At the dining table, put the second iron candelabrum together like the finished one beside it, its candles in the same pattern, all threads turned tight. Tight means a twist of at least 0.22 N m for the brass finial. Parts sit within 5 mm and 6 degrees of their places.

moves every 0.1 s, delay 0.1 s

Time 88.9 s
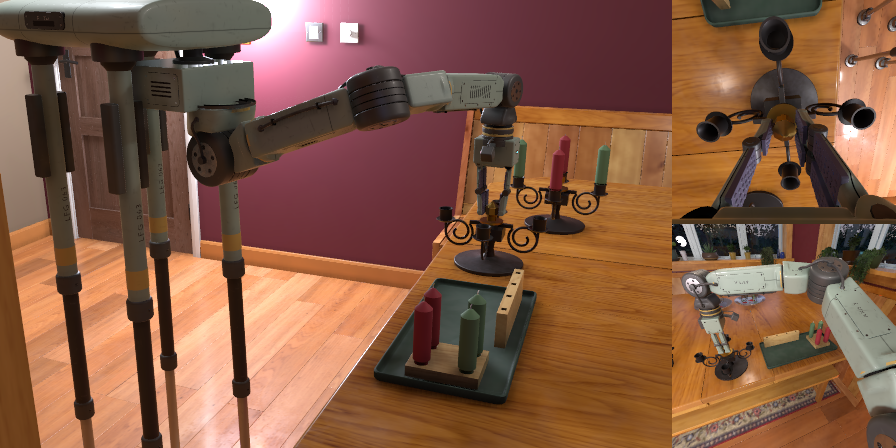C518 R585603609500600500411500546029e518539547

R500500500500490500500
R500500500500477500500
R500500500500460500500
R500501500500446500500
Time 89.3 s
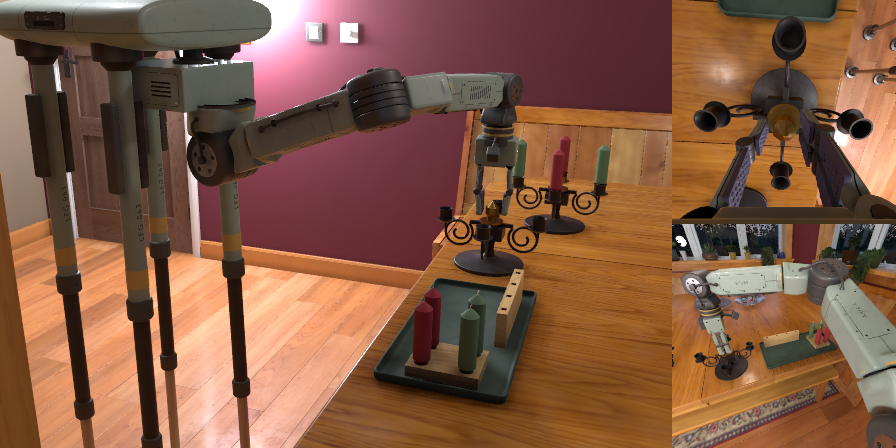C518 R585603608500600500401500516040e519541547

R500500500500440500500
R500500500500438500500
R501500500500438500500
R500501500500438500500
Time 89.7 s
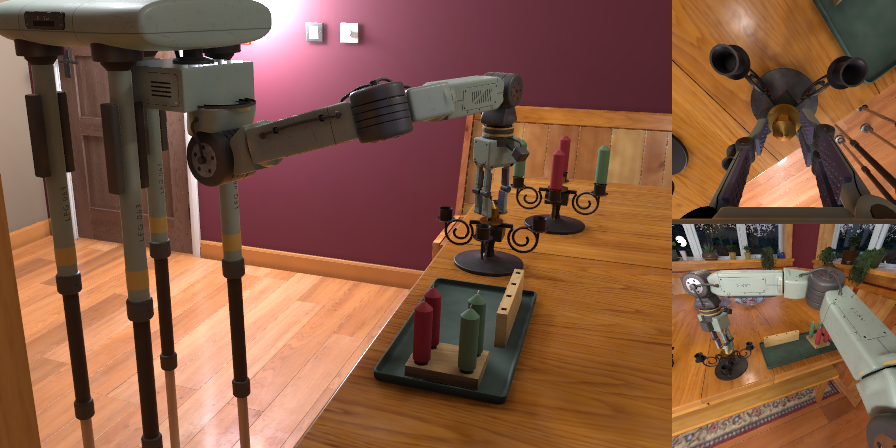C518 R585603608500600500425500434040e520545546

R500500500500438500500
R500500500500438500500
R500500500500438500500
R500500500500438500500
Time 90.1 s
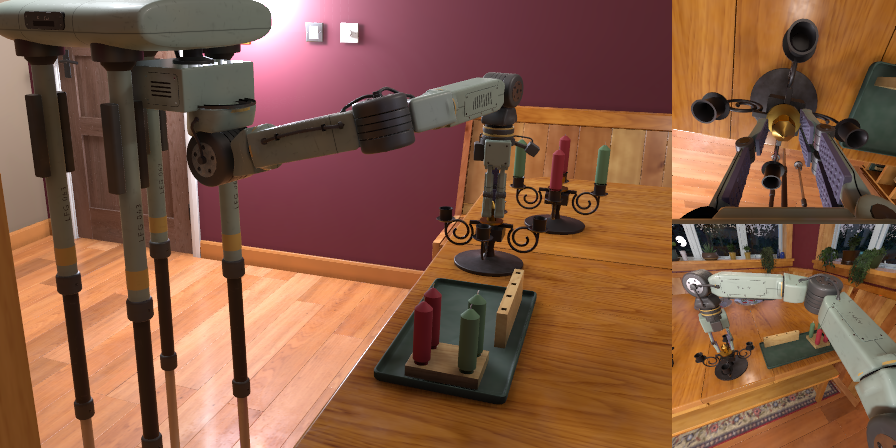C518 R585603608500600500504500400040e521549545

R500500500500438500500
R500500500500439499500
R500500500500439500500
R500500500500440500500
